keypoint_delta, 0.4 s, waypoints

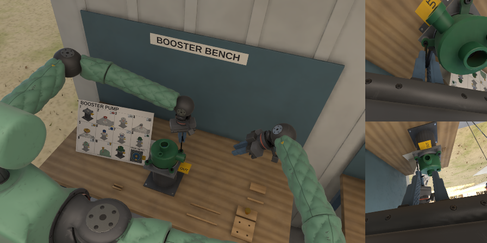R 252 875 740, -66 71 25, -35 0 -94, 24. L 35 987 888, -1 100 0, -99 -1 -17, 6. Base. Camera 1997, 3 70 71, 100 -4 0

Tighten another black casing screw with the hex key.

R500500500500500500500500500 L464494554504498473485501490 B500500500
